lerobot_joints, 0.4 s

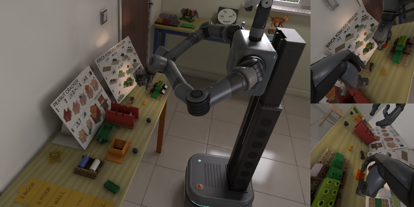R joints 44 68 -67 108 61 -31 -7, 588 -183 58, 21 -8 -97, 50 86 4, 14, tips 17 24 108, 26 66 110, 6 44 67, -13 42 59. L joints 58 52 -64 112 54 -57 34, 580 22 171, 1 1 -100, -75 66 0, 30, tips 17 -24 123, 26 -70 125, 6 -70 124, -13 -40 66. Torso joints 659. Camera 424 1286 977, 5 -81 -59, -99 -12 7
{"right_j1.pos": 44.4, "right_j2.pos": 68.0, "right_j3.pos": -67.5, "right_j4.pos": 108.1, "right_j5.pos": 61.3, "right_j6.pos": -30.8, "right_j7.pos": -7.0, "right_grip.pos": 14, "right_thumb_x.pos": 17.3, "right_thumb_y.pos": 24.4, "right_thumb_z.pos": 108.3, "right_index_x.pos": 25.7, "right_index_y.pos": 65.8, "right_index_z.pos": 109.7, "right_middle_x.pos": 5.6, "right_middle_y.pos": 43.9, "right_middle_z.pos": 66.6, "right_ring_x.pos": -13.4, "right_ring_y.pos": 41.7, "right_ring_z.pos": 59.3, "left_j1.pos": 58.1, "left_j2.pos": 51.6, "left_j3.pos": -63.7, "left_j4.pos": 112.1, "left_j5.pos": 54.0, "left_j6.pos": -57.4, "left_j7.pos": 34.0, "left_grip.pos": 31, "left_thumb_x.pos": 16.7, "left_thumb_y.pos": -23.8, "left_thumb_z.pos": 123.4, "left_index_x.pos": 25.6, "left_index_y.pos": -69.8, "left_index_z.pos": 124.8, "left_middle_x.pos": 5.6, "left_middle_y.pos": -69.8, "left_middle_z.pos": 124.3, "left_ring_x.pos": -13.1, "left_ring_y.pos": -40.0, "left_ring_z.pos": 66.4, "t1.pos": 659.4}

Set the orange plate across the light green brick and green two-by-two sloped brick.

{"right_j1.pos": 34.8, "right_j2.pos": 67.0, "right_j3.pos": -60.1, "right_j4.pos": 114.2, "right_j5.pos": 36.8, "right_j6.pos": -40.1, "right_j7.pos": 22.6, "right_grip.pos": 0, "right_thumb_x.pos": 17.9, "right_thumb_y.pos": 30.1, "right_thumb_z.pos": 105.7, "right_index_x.pos": 25.2, "right_index_y.pos": 58.3, "right_index_z.pos": 106.1, "right_middle_x.pos": 5.6, "right_middle_y.pos": 44.9, "right_middle_z.pos": 64.6, "right_ring_x.pos": -13.4, "right_ring_y.pos": 42.2, "right_ring_z.pos": 57.7, "left_j1.pos": 58.2, "left_j2.pos": 51.6, "left_j3.pos": -63.7, "left_j4.pos": 112.1, "left_j5.pos": 54.0, "left_j6.pos": -57.4, "left_j7.pos": 34.0, "left_grip.pos": 31, "left_thumb_x.pos": 16.4, "left_thumb_y.pos": -23.3, "left_thumb_z.pos": 123.5, "left_index_x.pos": 25.1, "left_index_y.pos": -69.3, "left_index_z.pos": 124.4, "left_middle_x.pos": 5.6, "left_middle_y.pos": -70.3, "left_middle_z.pos": 124.1, "left_ring_x.pos": -13.4, "left_ring_y.pos": -39.9, "left_ring_z.pos": 66.5, "t1.pos": 659.4}
